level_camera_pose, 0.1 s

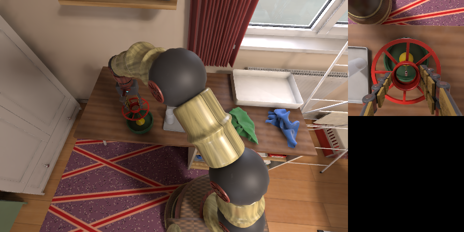R -213 725 491, 0 100 0, -100 0 2, 58. Camera 926, 0 86 50, 100 0 0
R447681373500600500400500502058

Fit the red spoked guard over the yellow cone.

R447695373500600500400500502052
